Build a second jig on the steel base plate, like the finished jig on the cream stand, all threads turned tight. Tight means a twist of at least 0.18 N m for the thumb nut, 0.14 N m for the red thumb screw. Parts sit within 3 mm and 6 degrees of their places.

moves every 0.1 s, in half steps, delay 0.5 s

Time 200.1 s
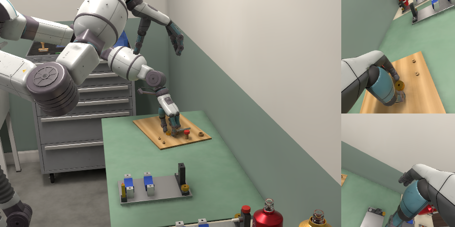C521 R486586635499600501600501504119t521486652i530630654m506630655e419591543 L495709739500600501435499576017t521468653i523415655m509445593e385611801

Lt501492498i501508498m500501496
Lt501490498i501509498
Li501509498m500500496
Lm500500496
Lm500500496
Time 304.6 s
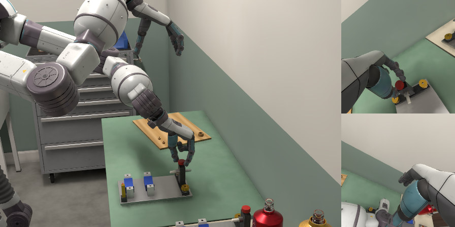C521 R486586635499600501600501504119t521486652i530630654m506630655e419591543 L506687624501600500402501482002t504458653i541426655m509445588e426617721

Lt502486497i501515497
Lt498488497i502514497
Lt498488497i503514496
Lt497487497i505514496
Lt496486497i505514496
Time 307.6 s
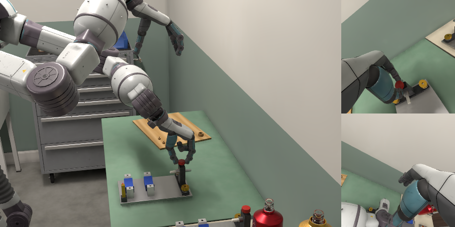C521 R486586635499600501600501504119t521486652i530630654m506630655e419591543 L506687624501600500402501482007t517461652i528422655m509445588e426616721

Lt496502500i504501499
Lt496503500i505499499
Lt499505500i500496499
Lt506508500i493492500
Lt514509500i487491500
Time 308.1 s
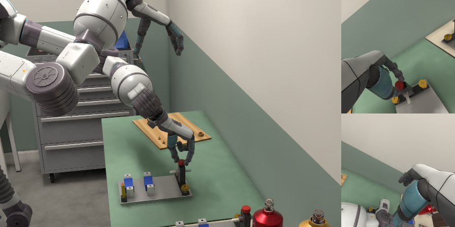C521 R486586635499600501600501504119t521486652i530630654m506630655e419591543 L506686623501600500402501482000t507455653i537428655m509445588e426616721

L500500500t516508500i485493500
Lt511502500i490499500
Lt506494499i496507499
Lt503487498i500514498
Lt502486497i501515497
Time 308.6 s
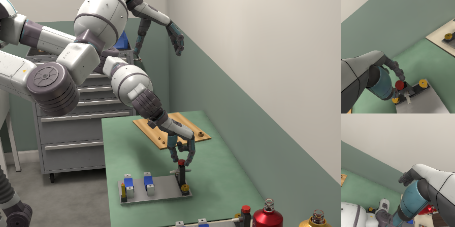C521 R486586635499600501600501504119t521486652i530630654m506630655e419591543 L506687624501600500402501482007t508461653i536422655m509445588e426616721

Lt499488497i502514497
Lt497488497i503514496
Lt497487497i505514496
Lt496486497i505514496
Lt497485497i505515496
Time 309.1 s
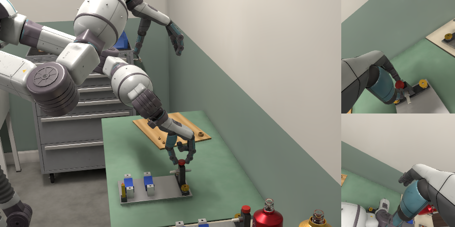C521 R486586635499600501600501504119t521486652i530630654m506630655e419591543 L506687624501600500402501482009t522462653i524422655m509445588e426616721

Lt498484498i504516496
Lt499484498i503516496
Li500516496
Lt502486498i498515496
Lt496500500i503502499
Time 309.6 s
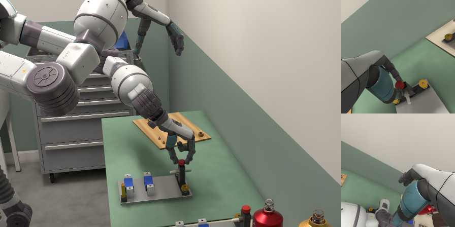C521 R486586635499600501600501504119t521486652i530630654m506630655e419591543 L506687624501600500402501482006t515461653i529423655m509445588e426616721

Lt494502500i504499499
Lt497504500i503497499
Lt503507500i496494500
Lt511510500i489492500
Lt516509500i485492500
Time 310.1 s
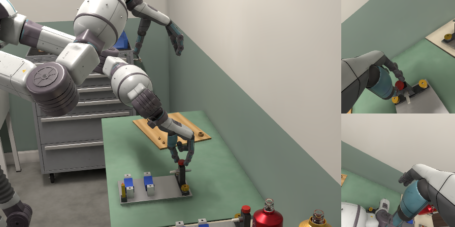C521 R486586635499600501600501504119t521486652i530630654m506630655e419591543 L506687624501600500402501482000t507455653i538428656m509445588e426616721

Lt514505500i488497500
Lt508497499i493504499
Lt504489498i499511498
Lt502485497i501514497
Lt499488497i502514497
